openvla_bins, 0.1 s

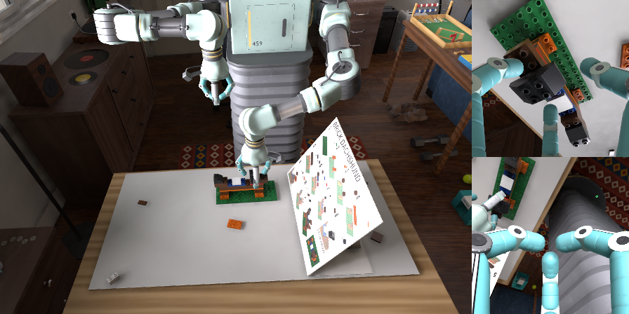R -59 -187 1016, 6 73 68, 2 -69 73, 13, tips 0 -15 133, 13 8 133, -12 7 133. L 66 66 1073, 4 72 69, 4 69 -73, 66, tips 0 43 146, 35 -20 146, -35 -20 147. Base. Camera 906, -5 -73 -68

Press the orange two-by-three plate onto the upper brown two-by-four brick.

131 144 128 127 118 119 83 128 126 128 130 129 128 127 129 128 132 115 116 129 130 129 125 128 128 128 128 128 128 128 128 128 128 128 128
